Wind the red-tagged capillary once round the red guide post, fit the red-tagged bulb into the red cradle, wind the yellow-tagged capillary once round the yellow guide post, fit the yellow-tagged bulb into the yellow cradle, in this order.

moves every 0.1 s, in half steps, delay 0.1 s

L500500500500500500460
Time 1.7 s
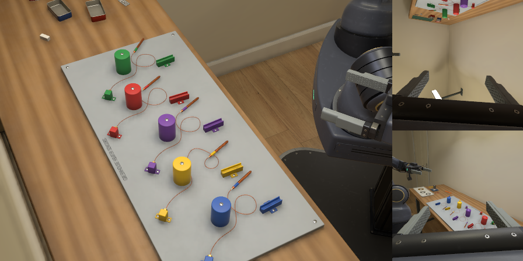C548 R542663562474507404405481524110e621617599 L567668429414507551449496414110e656630458

L495506503499504496460
L488516507495510486460
L476534512489520472460
L466552518484530459460
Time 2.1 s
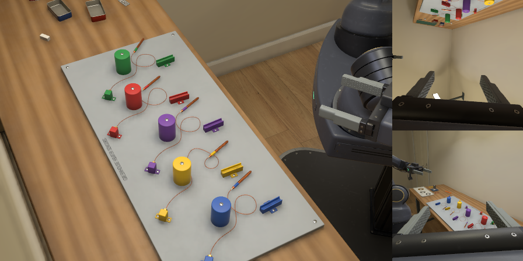C548 R542663562474507404405481524110e621617599 L564671431419517556443498418074e651627456

L460564520478536451460
L460566519472538447464
L463566515468540448500
L465564509464540449500
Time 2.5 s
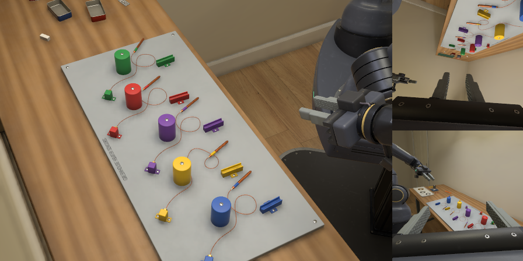C548 R542663561474507404405481524110e621617599 L556685435450554568424509436024e632619447

L463560507461540453500
L460554504457540458500
L452550502454542461500
L444546502449542466500
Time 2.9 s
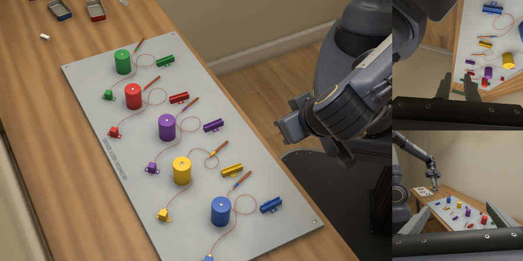C548 R542663561474507404405481524110e621617599 L547697435491583555412520457024e612616442

L436540506447542472500
L427534510446542478500
L419530518448542484500
L410526526449544489500
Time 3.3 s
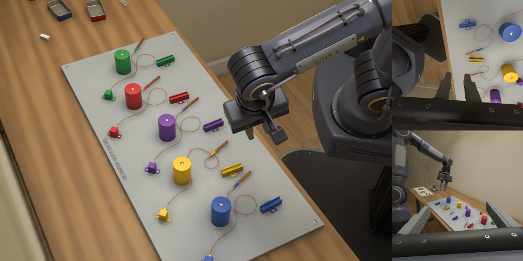C548 R542663561474507404405481524110e621617599 L532705437519596518406523477024e591617441

L410522535454542494500
L412520543458538502500
L416518553462536504500
L420516562465536507500
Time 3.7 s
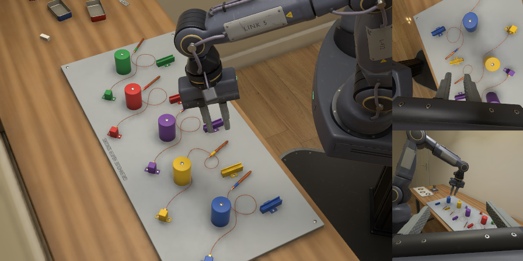C548 R542663562474507404405481524110e621617599 L513709446521596482402521498024e571620448

L422516569469534508500
L427516574472534511500
L432516577476532512500
L440516581480530513500
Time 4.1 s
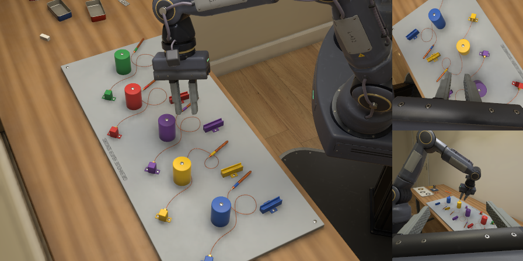C548 R542663562474507404405481524110e621617599 L497713461508591459403516518024e559624461

L444518587482530514500
L449518592484530514500
L454520598486530515500
L460520597488528515500
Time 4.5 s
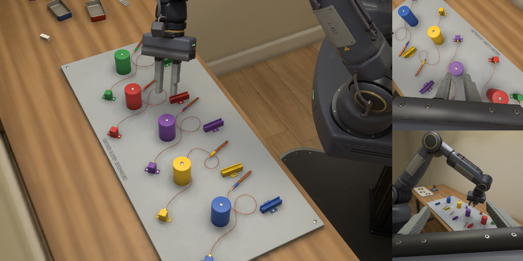C548 R542663562474507404405481524110e621617599 L486717481489585448407510537024e552629476

L466522599492528514500
R502498499 L472522600492526514500
L478522600494526515500
L485522599495526513500
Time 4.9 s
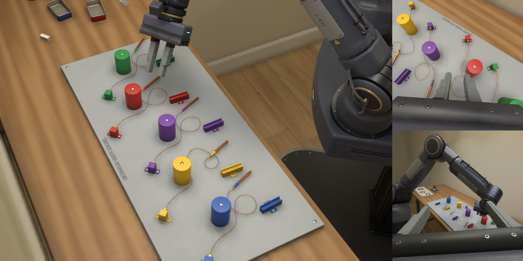C548 R542663562474507404405481524110e621617599 L479722502470579447415504553024e549635491

L491518582497520510500
L496514557498514508500
L498506531500508506500
L501502511501504502500
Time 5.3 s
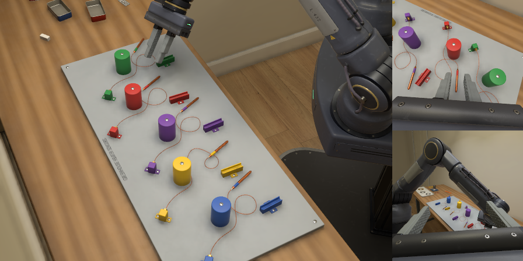C548 R542663562474507404405481524110e621617599 L477725515460576449422500562024e550638499

hold
hold
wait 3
L503498497
hold
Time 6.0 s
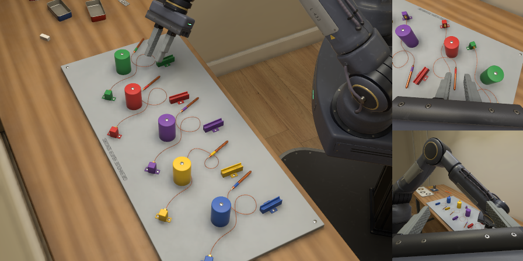C548 R542663562474507404405481524110e621617599 L478725516460577450422500563024e550638499

hold
L501498496500500500488
L498504493503500497500
L493510486508500494500
L487522478518498488500
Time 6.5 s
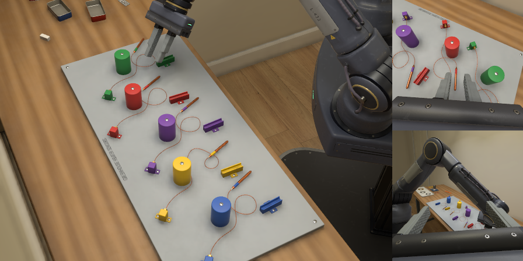C548 R542663562474507404405481524110e621617599 L477726515461578451422500563013e549638498

L481532470523498483500
L478536465526498480500
L479536468525500482500
L486538476518500486500
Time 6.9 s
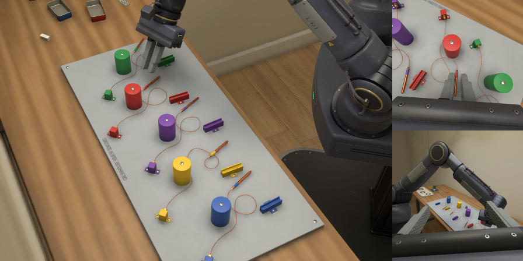C548 R542663562474507404405481524110e621617599 L473732509472589464421500562012e542640487

L492542481511500490500
L495536488505500495500
L498528493
L499518498
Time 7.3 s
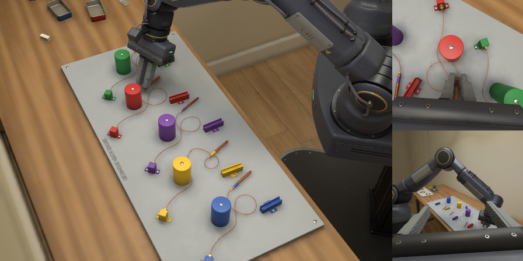C548 R542663562474507404405481524110e621617599 L471740506477593470421500562012e538644485

L501512498
hold
L502502499
L502500499500500500488
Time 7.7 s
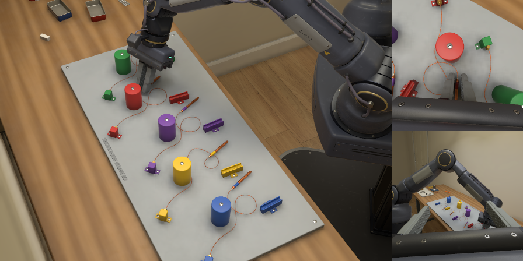C548 R542663562474507404405481524110e621617599 L471743506477593470421500562012e538645485

hold
hold
hold
hold
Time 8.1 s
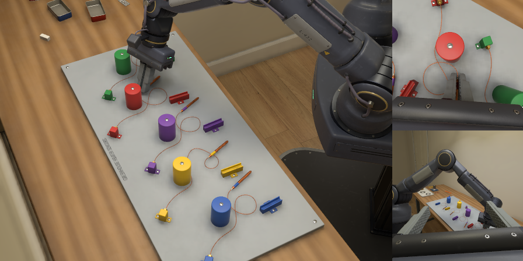C548 R542663562474507404405481524110e621617599 L471743506477593470421500562005e538645485

hold
L501498498
L501492498
L502486499
L502484499
L502486499
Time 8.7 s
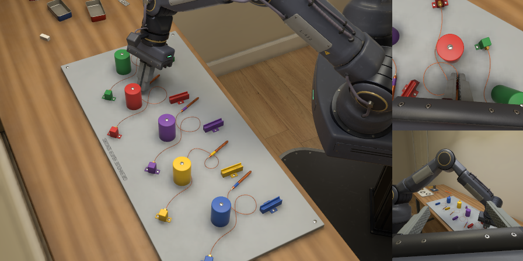C548 R542663562474507404405481524110e621617599 L471741505477593470421500562005e538644485

L500490500
L502494501
hold
hold
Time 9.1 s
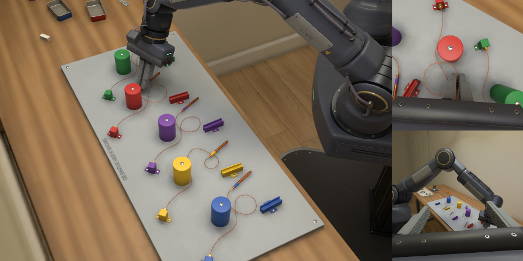C548 R542663562474507404405481524110e621617599 L471740506477593470421500562005e539644484

L513496499498506506500
L526494503497514512500
L546492506494528521500
L562490510493538527500e558444507
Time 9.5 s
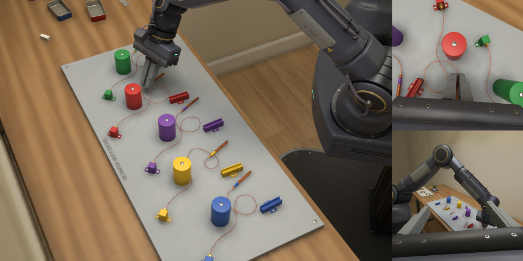C548 R542663562474507404405481524110e621617599 L476739506466590471428496570005e544638485

L567488511493544527500
L566488509496548524500
L562490510500552515500
L556490508502554507500
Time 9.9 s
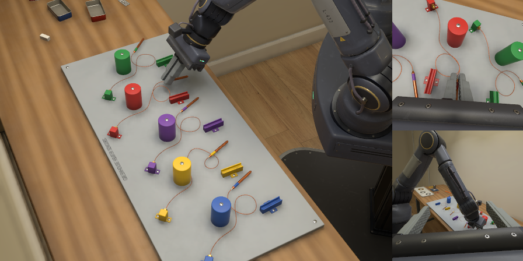C548 R542663562474507404405481524110e621617599 L489737509444581484457488590005e557627486

L542492507501554496500
L530494504497550489500
L516494502494546482500
L506494500491542477500
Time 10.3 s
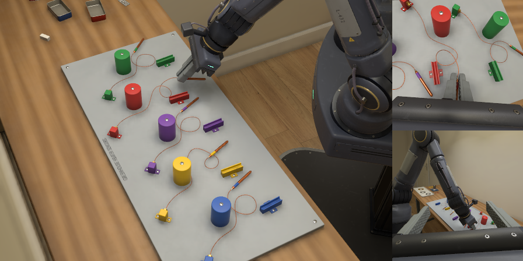C548 R542663562474507404405481524110e621617599 L495736510447585503492491599005e561623476

L498494499488542474500
L494494498485542471500
L490494499478544472500
L488494499477542471500
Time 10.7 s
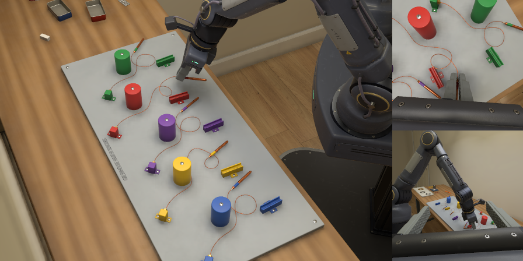C548 R542663562474507404405481524110e621617599 L494734510466594506520501598005e554628463

L485496500474542473500
L484496498472542474500
L482496497469542477500
L478494498468540481500
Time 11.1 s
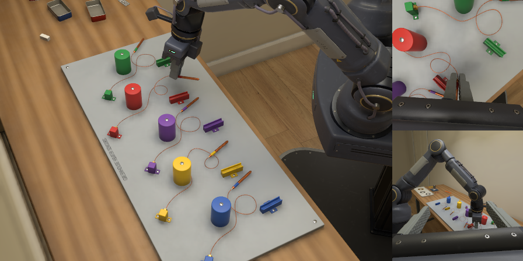C548 R542663562474507404405481524110e621617599 L490734510485599494549512586005e545635464

L476494498467540483500
L474496497465540485500
L472494497464542487500e468540550
L469494498466542489500
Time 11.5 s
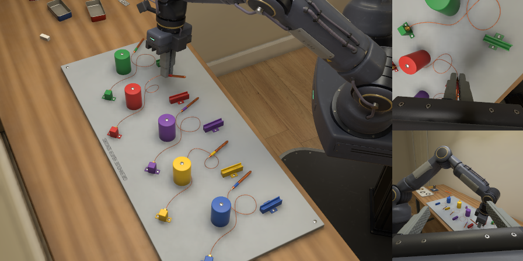C548 R542663562474507404405481524110e621617599 L485733510492596474574523563005e538643473

L466494497465542493500
L464492497464542495500
L459490498465544499500
L455488497468544502500
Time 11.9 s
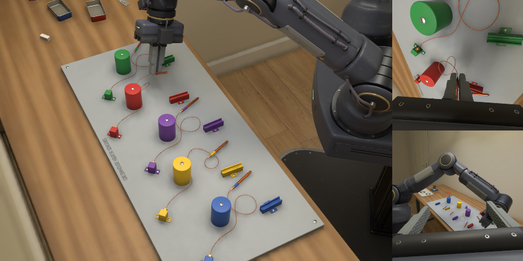C548 R542663562474507404405481524110e621617599 L477731509486587454590531531005e535649484

L445484498471542507500
L430480498478540513500
L415472501492530523500
L403466498508516533500
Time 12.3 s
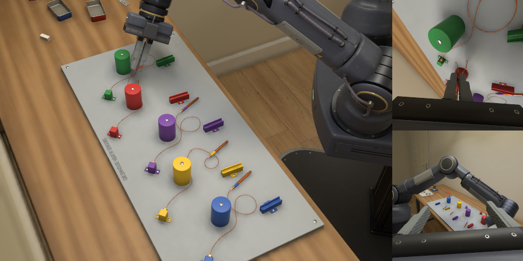C548 R542663562474507404405481524110e621617599 L462727509465577447591542500005e534651489

L401464493521500537500
L401466483532488537500e485512471
L412476467530488526500
L422488451520496511500
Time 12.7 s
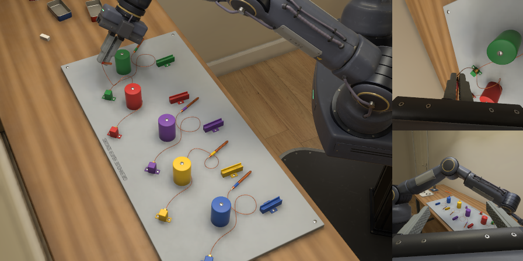C548 R542663562474507404405481524110e621617599 L442721506449576459579560514005e532654484

L439504434504508493500
L452516421487522478500
L476524417479528476500
L497526423480528480500
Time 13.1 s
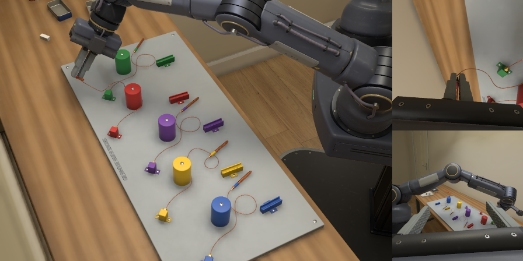C548 R542663562474507404405481524110e621617599 L432724491453579461586551501005e527661478

L525524436493518494500
L546522450508506508500
L565518465521490516500
L573512482528474518500e541442455
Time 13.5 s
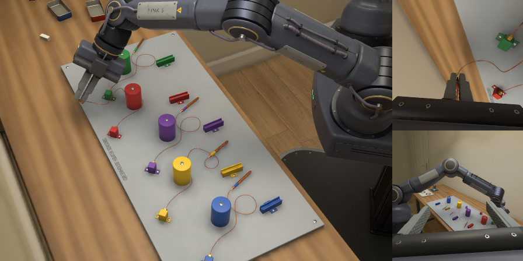C548 R542663562474507404405481524110e621617599 L440729480449579466584554498005e532650466

L571508490529462516500
L563504496524454510500
L554502500518450501500
L548500500514448493500
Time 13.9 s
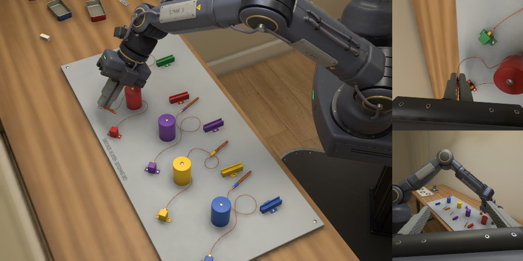C548 R542663562474507404405481524110e621617599 L453730479453581465575558532005e538643463

L540498498514448487500
L533498498513448483500
L529500499513450481500
L527498501513452481500
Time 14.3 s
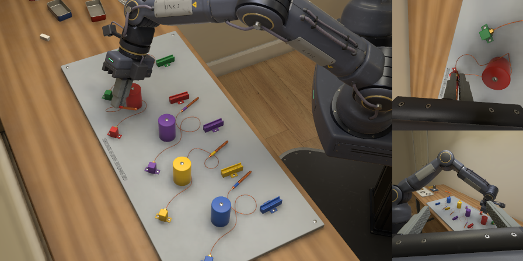C548 R542663562474507404405481524110e621617599 L460730479477588459563546563005e535646466

L525498498518450480500
L525498498519450482500
L523498500519450484500
L522498502520452489500
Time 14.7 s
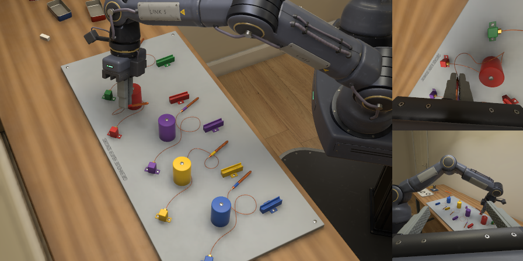C548 R542663562474507404405481524110e621617599 L465730479502594467540529587005e532651466

L525500500520450495500
L527500501520452501500e506496462
L528502505519454513500
L529502509516458527500
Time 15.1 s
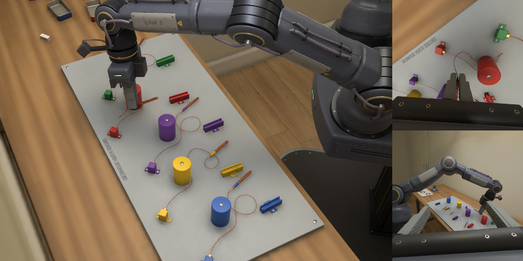C548 R542663562474507404405481524110e621617599 L470731480509598483507516598005e533650459

L529504514508466539500
L531506516501472546500
L533510523499472545500
L533512531500468541500
